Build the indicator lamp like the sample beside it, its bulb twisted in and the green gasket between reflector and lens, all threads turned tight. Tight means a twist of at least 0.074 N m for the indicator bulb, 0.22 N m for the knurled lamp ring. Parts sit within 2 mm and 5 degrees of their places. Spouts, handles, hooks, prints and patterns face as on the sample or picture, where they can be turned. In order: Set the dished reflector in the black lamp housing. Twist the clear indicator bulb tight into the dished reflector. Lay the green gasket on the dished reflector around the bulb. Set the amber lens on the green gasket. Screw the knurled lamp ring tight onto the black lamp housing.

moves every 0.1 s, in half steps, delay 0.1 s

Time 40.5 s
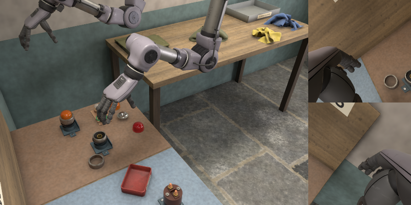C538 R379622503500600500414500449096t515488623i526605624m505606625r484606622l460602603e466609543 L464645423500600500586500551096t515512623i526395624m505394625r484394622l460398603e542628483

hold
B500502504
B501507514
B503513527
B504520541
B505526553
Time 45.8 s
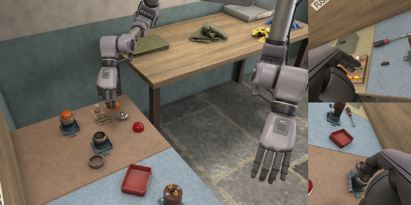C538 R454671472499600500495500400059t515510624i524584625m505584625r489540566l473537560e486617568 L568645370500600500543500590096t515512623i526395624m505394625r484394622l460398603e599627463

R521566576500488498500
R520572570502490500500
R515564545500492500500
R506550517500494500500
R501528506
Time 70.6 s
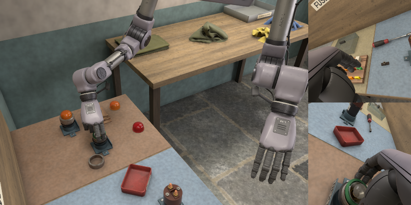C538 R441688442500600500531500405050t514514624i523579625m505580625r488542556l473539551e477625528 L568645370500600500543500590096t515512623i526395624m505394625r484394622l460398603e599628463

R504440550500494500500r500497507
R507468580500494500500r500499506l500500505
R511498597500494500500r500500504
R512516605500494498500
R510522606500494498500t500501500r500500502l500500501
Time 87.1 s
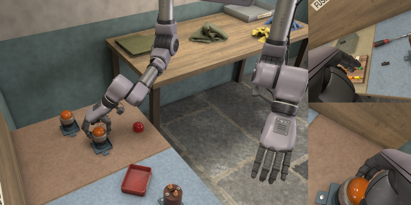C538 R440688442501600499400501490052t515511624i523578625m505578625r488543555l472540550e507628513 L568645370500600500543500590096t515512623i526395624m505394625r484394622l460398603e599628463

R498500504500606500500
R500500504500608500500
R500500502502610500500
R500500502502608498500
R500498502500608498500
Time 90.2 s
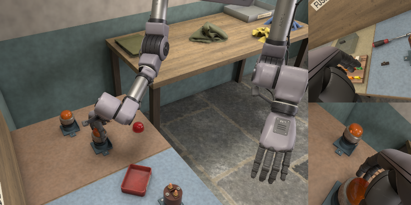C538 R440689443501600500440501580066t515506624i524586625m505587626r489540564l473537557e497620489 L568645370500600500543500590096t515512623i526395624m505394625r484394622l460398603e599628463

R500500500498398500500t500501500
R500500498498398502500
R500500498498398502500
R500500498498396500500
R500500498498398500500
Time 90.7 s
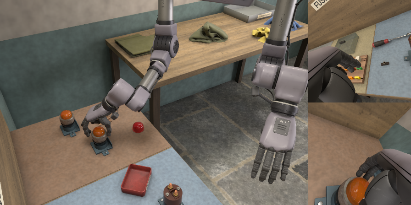C538 R440688442501600501400501499064t515507624i524586625m505587626r489540566l473537559e507628511 L568645370500600500543500590096t515512623i526395624m505394625r484394622l460398603e599628463

R500500498498400500500
R500500500498398500500
R500498500498398498500
R500498498498398498500
R500498498498398498500
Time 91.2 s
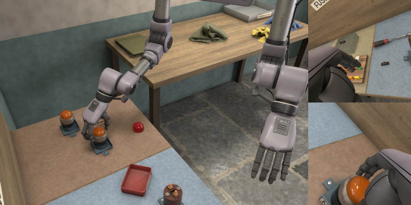C538 R440689442500600502442501419064t515507624i524586625m505587626r489540566l473537559e499629527 L568645370500600500543500590096t515512623i526395624m505394625r484394622l460398603e599628463

R500498498498398498500
R500498498498398496500
R500498498498398496500
R500498498498400496500
R500496498498416498500
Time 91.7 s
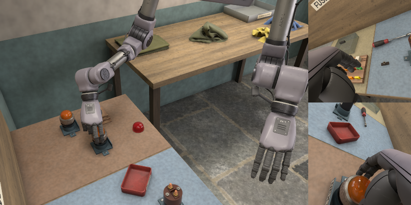C538 R440689442499600501531501405064t515507624i524586625m505587626r489540566l473537559e477625527 L568645370500600500543500590096t515512623i526395624m505394625r484394622l460398603e599628463

R500496500500436498500
R500498500500466498500
R500500500500488498500
hold
hold
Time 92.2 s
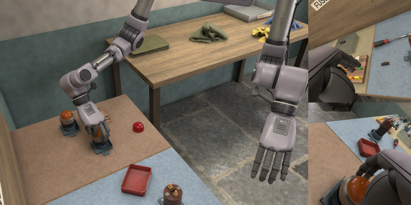C538 R440688442499600500572500430064t515507624i524586625m505587626r489540566l473537559e470622518 L568645370500600500543500590096t515512623i526395624m505394625r484394622l460398603e599628463

Rt500502500i500498500m500498500
Rt500505500i500495500m500495500
Rt500505500m500495500
Rt500505500i500495500m500495500
Rt500504500i500501500m500499500
Ri500498500m500498499
Rt501513499i500494500m500494499r500500498l500500498
Rt501521497i499488499m500489498r500500497
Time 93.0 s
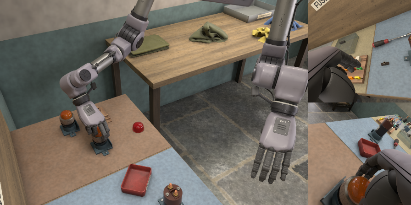C538 R440688442500600500571500430056t515512624i524583625m505583625r489540566l473537559e470622517 L568645370500600500543500590096t515512623i526395624m505394625r484394622l460398603e599628463

R500500500500504500500t502523497i499488499m500488498l500500497
R500500500500522500500t502524496i499487498m500487497r500500497
R500500500500546500500r500500497l500500498
R500500500502572500500l500500498
R498500498500592500500r500500497l500500498
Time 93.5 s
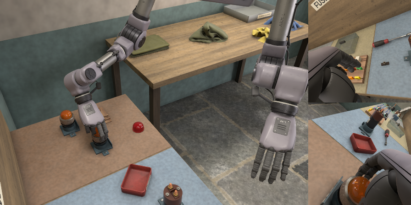C538 R440688442500600500553500415052t515514624i524581625m505581625r489540561l473537556e472623522 L568645370500600500543500590096t515512623i526395624m505394625r484394622l460398603e599628463

R498500500500602500500
R498500500500602502500r500501497l500501498
R498500498500602502500
R498500500500602502500
R498500500500600502500t501524496r500501499l500501498
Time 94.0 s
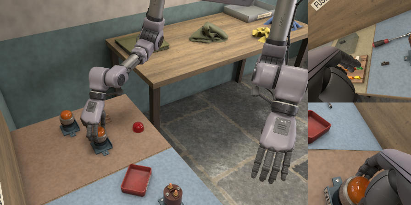C538 R440689442501600501464501407052t515513624i524581625m505581625r488541557l473538553e491628530 L568645370500600500543500590096t515512623i526395624m505394625r484394622l460398603e599628463

R498500500500602502500
R498500500500600502500
R496500500502604502500r500501499l500501499
R496500500502602502500
R496500500502602502500
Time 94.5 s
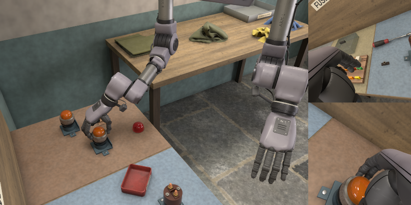C538 R440689442501600500403501474052t515513625i524581625m505581625r488542556l472540551e507629518 L568645370500600500543500590096t515512623i526395624m505394625r484394622l460398603e599628463

R496500500500602502500
R496500502500602500500
R496500502502604500500
R496500502502600500500
R496500502502604500500
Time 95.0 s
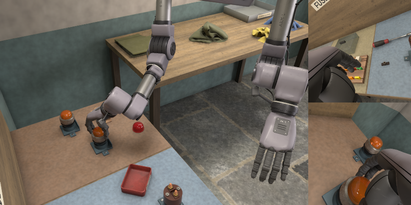C538 R440689442500600499422501563052t514513625i524580625m505581625r488543556l472540551e503624497 L568645370500600500543500590096t515512623i526395624m505394625r484394622l460398603e599628463

R498500502502604498500
R498500502502602498500
R498500502500598498500
R498500502500584498500
R498500502502562498500
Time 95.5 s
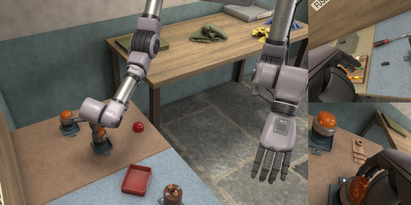C538 R440689442499600499503501600052t514513624i524580625m505581625r488543556l472540551e486611477 L568645370500600500543500590096t515512623i526395624m505394625r484394622l460398603e599628463

R498500502502536498500
R498498502500514498500
hold
R500500502
Rt503519497i499492499m500491498
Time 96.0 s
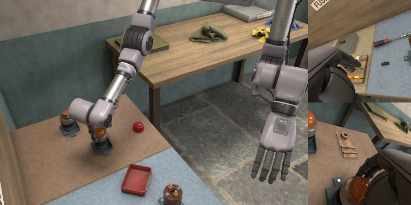C538 R440689442500600500525500597052t514513625i523580625m505581625r488543556l472540551e480606473 L568645370500600500543500590096t515512623i526395624m505394625r484394622l460398603e599628463

Rt501506500i500497500m500497500
Rt500499500i500501500m500501500
hold
R498500500500498500500i500501500m500501500
Rt500501500i500501500m500501500
R500500500500496500500t500498500i500503500m500503500
R500500500500478500500t500497500m500503500
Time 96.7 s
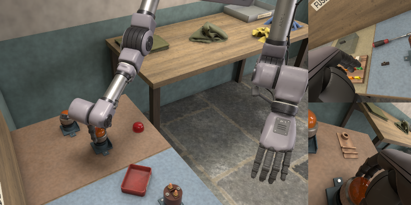C538 R440689442500600500524500597057t513510625i524582625m505583625r488543556l472540551e480606473 L568645370500600500543500590096t515512623i526395624m505394625r484394622l460398603e599628463

R500500502500452500500m500502500
R502502500500426500500t501499500r500499503l500499502
R502502500500408500500r500498506l500499504
R502500500500402500500t501501500r500497507l500499505
R500500500498398502500t501501500r500499506l500499505
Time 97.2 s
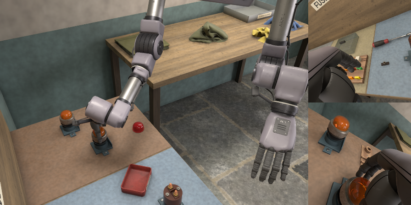C538 R440689442501600500465501594062t514508625i524584625m505585625r488541560l473539553e490614481 L568645370500600500543500590096t515512623i526395624m505394625r484394622l460398603e599628463

R502500498498398502500r500500504l500499504
R500500500500396502500l500499503
R500500500500398500500
R500500500498396500500l500500501
R500500500498396500500r500500501l500500501
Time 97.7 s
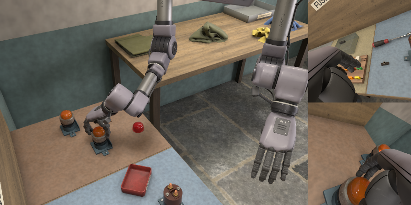C538 R440689442501600501404501527061t515508625i524584625m505585625r489540565l473538559e505625501 L568645370500600500543500590096t515512623i526395624m505394625r484394622l460398603e599628463

R500500500498398500500
R500500498496398500500
R500500500496398500500
R500498500498398500500
R498498500498398500500
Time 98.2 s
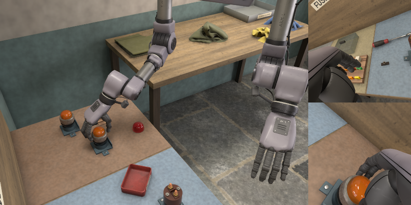C538 R440689442501600501422501438061t515509625i524584625m505585625r489540566l473538559e505629522 L568645370500600500543500590096t515512623i526395624m505394625r484394622l460398603e599628463

R498498498498396498500
R500498500498396498500
R500496498498396498500
R500498498498396498500
R500498498498400496500
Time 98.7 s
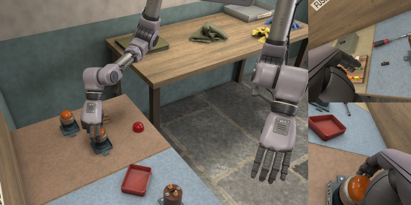C538 R440689442499600501505501400061t515509625i524585625m505585625r489540566l473538559e486627531 L568645370500600500543500590096t515512623i526395624m505394625r484394622l460398603e599628463

R500498498500400496500
R500496498500414496500
R500496498500436496500
R500498500500464498500
hold
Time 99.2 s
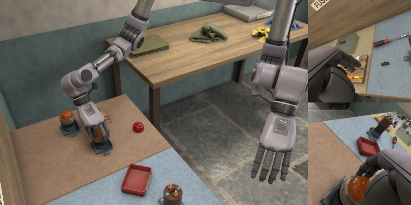C538 R440689442499600500571501430061t515509625i524585625m505585625r489540566l473538559e470622518 L568645370500600500543500590096t515512623i526395624m505394625r484394622l460398603e599628463

hold
hold
Rt500501500i500498500m500498500
Rt500505500i499495500m500495500
hold
Rt500504500i500499500m500499500
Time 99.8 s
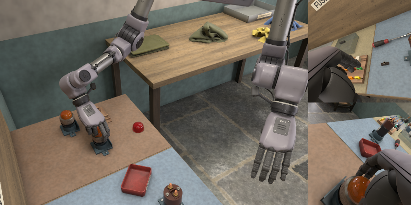C538 R440689442500600500572500431057t515511625i524582625m505583625r489540566l473538559e470621517 L568645370500600500543500590096t515512623i526395624m505394625r484394622l460398603e599628463

R498500500500502500500i500498500m500498500
R498500500500506500500t501512499i500494500m500494499r500500498l500500498
R500500500500524500500t501520497i499489499m500489498r500500497
R500500500500548500500t501523496i499488499m500488497l500500497
R500500500500574500500t501524496i499486499m500487498r500500497
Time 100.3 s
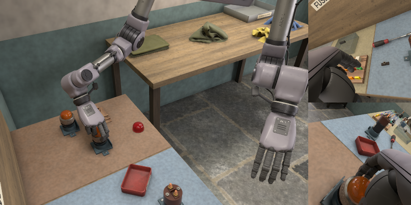C538 R440689442500600501563500422053t515513624i524581625m505581625r489541564l473538558e471622519 L568645370500600500543500590096t515512623i526395624m505394625r484394622l460398603e599628463

R500500500500592502500m500487497r500500497l500500498
R500500500500602502500t502523496l500500498
R498502500500604500500i499487498r500500497l500500498
R498502500500604500500
R498500500500604502500r500501497l500501498
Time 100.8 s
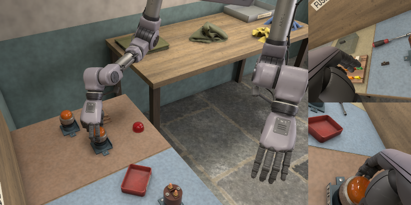C538 R440689442501600500482501402052t515513624i524581625m505580625r489541560l473538554e486627531 L568645370500600500543500590096t515512623i526395624m505394625r484394622l460398603e599628463

R498500500502606502500
R498502500502604502500
R498500500502602502500m500489498r500501498l500501498
R498500500502604502500
R498500500502604502500
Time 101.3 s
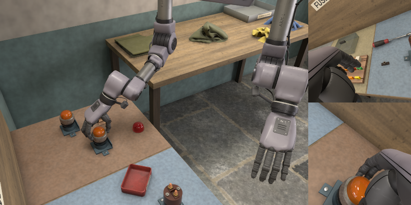C538 R440689442501600500409501458052t515513624i524580625m505580625r488542556l472539552e505629522 L568645370500600500543500590096t515512623i526395624m505394625r484394622l460398603e599628463

R498500500502606502500
R496500500502606500500
R496500500500602500500
R498500500500602500500
R498500502502600500500
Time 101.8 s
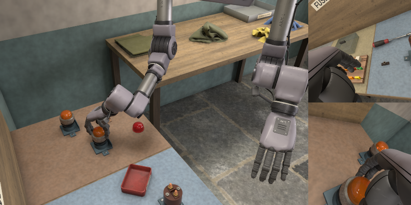C538 R440689442500600499414501551052t514513624i523580625m505580625r488542556l472539551e504625500 L568645370500600500543500590096t515512623i526395624m505394625r484394622l460398603e599628463

R498500502502586500500
R498500502502566498500
R498500502502548498500
R498500502502538498500t505525496r500501500l500501500
R500500502500528498500
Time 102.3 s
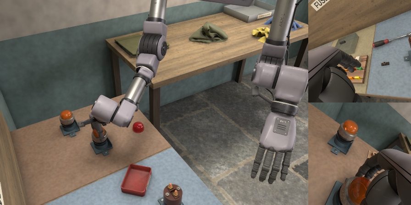C538 R440689442500600500461500592052t512513624i523580625m505580625r488542556l472539551e493617484 L568645370500600500543500590096t515512623i526395624m505394625r484394622l460398603e599628463

R500500502500524500500t507525496i499489499
R500500502500516500500
R500500502500510500500
R500500502500500500500t510525496m500488497
hold
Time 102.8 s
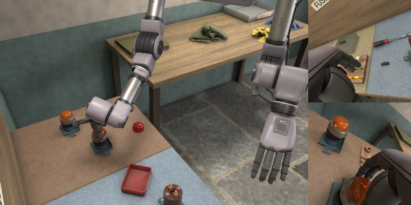C538 R440689442500600500474500597052t510513624i523580625m505580625r488543556l472540551e490614480 L568645370500600500543500590096t515512623i526395624m505394625r484394622l460398603e599628463

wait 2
Rt510525496
Rt509522497i499490499m500490498
Rt504509500i500496500m500496500
Rt499500500i500501500m500501500
R500500500500502500500t500499500
Ri500501500m500501500
Rt501500500i500501500m500501500
R500500500500500500500t501499500i500502500m500502500
R500488500500488500500t502494500i501506500m500505500r500499502l500499502
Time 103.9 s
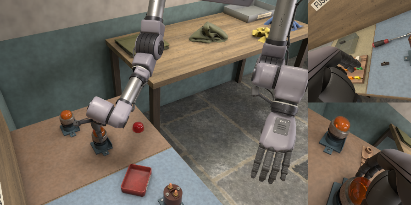C538 R440689442500600500473500596057t511510624i524582625m505582626r488543556l472540551e490614481 L568645370500600500543500590096t515512623i526395624m505394625r484394622l460398603e599628463

R500472500500476500500t504494500m500505500r500498506l500499504
R500454500500468500500t503497500r500497507l500499504
R500442500500464500500r500498507l500499505
R499436508500462500500t501501500
R496440521502462500500r500500503l500499503
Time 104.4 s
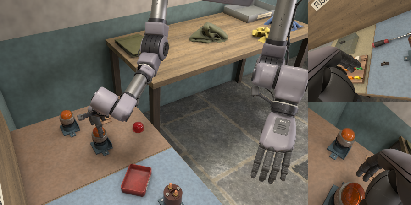C538 R440680442500600499452500588067t514505624i524587625m505587626r489540563l473539556e496619487 L568645370500600500543500590096t515512623i526395624m505394625r484394622l460398603e599628463

R495458529502466500500l500499502
R493478529500472500500
R496492521500482502500
hold
R500500500
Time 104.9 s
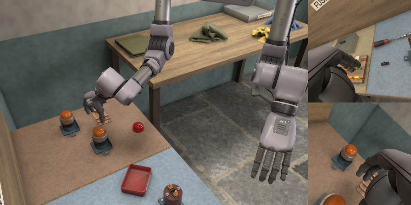C538 R438670448500600500430500571067t515506624i524587625m505587626r489540566l473538559e502624498 L568645370500600500543500590096t515512623i526395624m505394625r484394622l460398603e599628463

hold
hold
hold
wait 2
R500502500
hold
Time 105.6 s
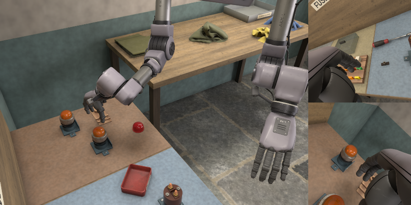C538 R438670448499600500430499571067t515506624i524587625m505587626r489540566l473538559e502624498 L568645370500600500543500590096t515512623i526395624m505394625r484394622l460398603e599628463

hold
hold
hold
hold
hold
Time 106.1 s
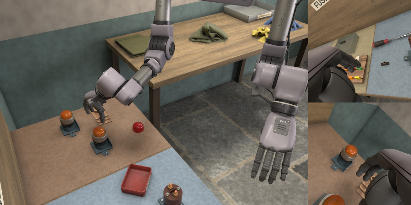C538 R438671448499600500430499571067t515506624i524587625m505587626r489540566l473538559e502624498 L568645370500600500543500590096t515512623i526395624m505394625r484394622l460398603e599628463

hold
hold
hold
hold
hold
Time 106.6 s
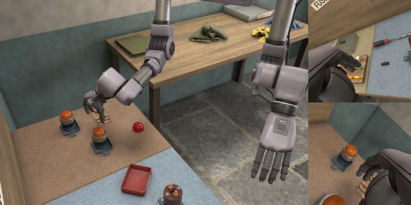C538 R438671448499600500430499571067t515506624i524587625m505587626r489540566l473538559e502624498 L568645370500600500543500590096t515512623i526395624m505394625r484394622l460398603e599628463

done
